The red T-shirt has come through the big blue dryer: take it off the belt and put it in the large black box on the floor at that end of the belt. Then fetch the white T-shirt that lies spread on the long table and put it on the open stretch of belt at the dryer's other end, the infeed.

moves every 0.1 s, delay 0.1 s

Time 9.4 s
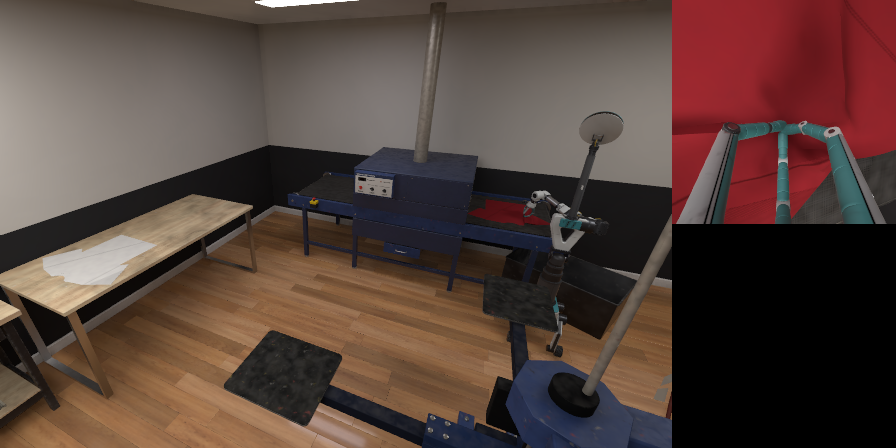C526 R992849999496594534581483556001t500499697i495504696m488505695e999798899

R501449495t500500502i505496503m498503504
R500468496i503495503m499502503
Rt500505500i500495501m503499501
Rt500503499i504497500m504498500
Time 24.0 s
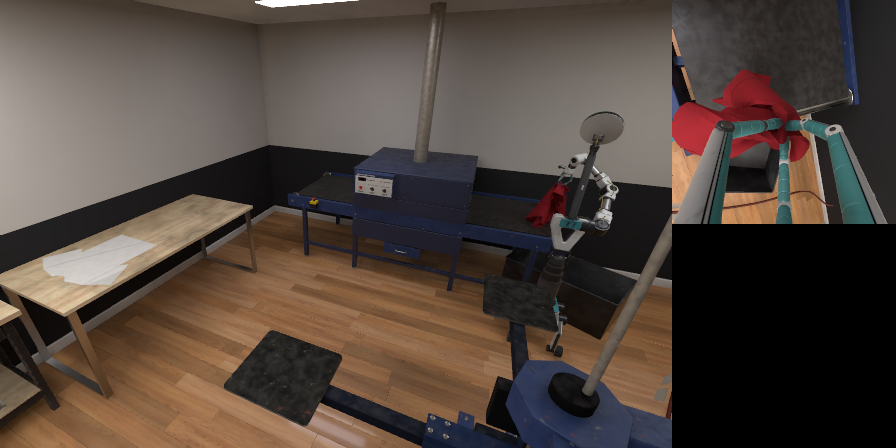C526 R999746959502591541590480540007t500491698i501504698m485509697e999731869

hold
hold
hold
hold
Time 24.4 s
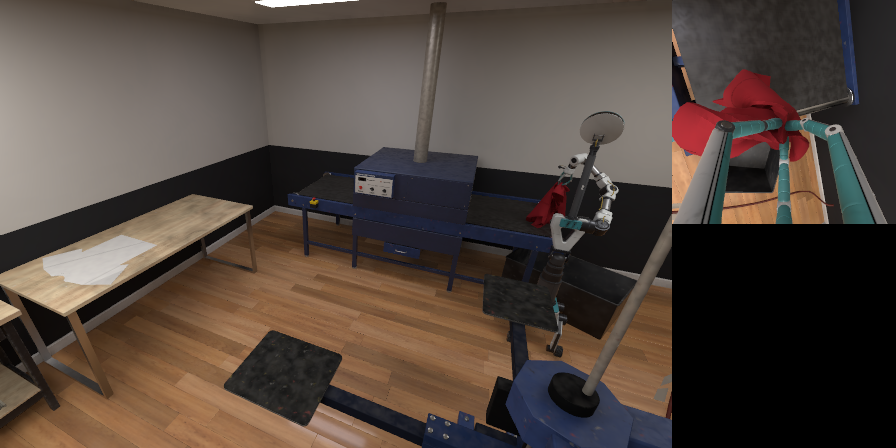C526 R999746959502591541590480540007t500491698i501504698m485509697e999731869

hold
hold
hold
hold
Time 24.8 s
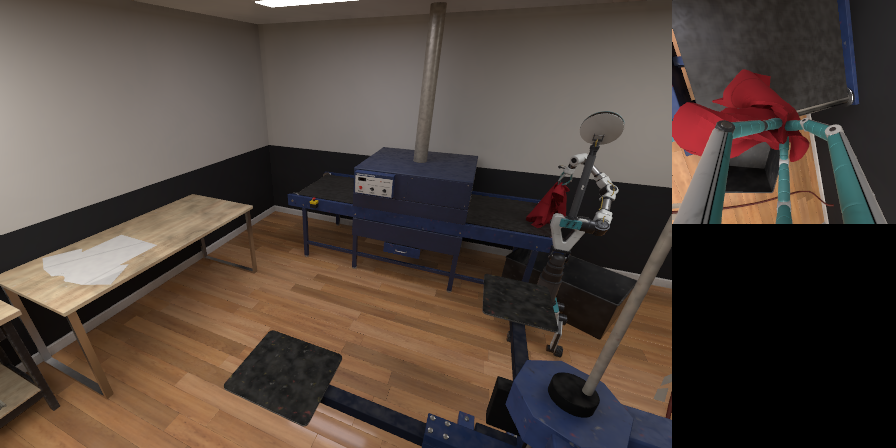C526 R999746959502591541590480540007t500491698i501504698m485509697e999731869

hold
hold
hold
hold
hold
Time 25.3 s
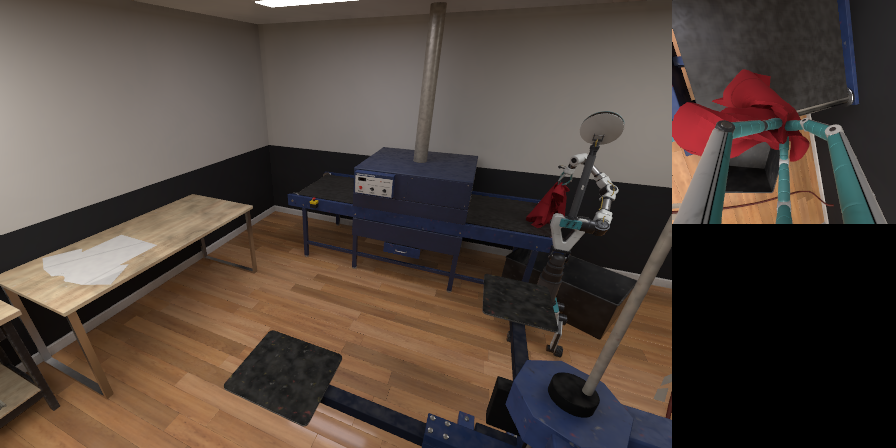C526 R999746959502591541590480540007t500491698i501504698m485509697e999731869

hold
hold
hold
hold
